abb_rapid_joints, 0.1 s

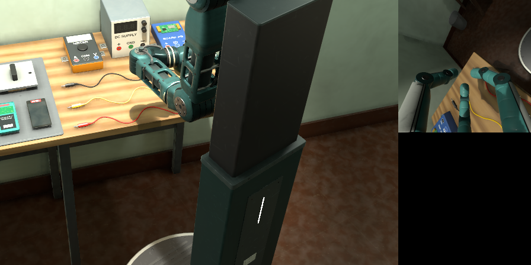R joints 5 -3 89 -88 -105 -85, 277 -232 111, -26 -71 -66, 23 62 -75, 28, tips 0 -23 152, 19 11 152, -19 11 152. Torso joints 752. Base. Camera -767 811 1311, 51 -50 -70, -64 -76 8
MoveAbsJ [5.1,-3.4,89.1,-87.7,-104.7,-85.2], vmax, fine, tool0;
g_MoveTo 27.6;
Set_thumb [0.0,-22.9,152.2];
Set_index [18.8,10.9,152.4];
Set_middle [-18.8,10.9,152.3];
Set_torso [752.3];
Set_base [0.0,0.0,0.0];

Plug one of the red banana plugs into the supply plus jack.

MoveAbsJ [5.2,-3.6,90.4,-87.9,-104.7,-86.3], vmax, fine, tool0;
g_MoveTo 28.0;
Set_thumb [0.0,-22.8,152.2];
Set_index [18.9,10.9,152.3];
Set_middle [-18.8,10.8,152.2];
Set_torso [726.9];
Set_base [-0.1,0.0,0.0];
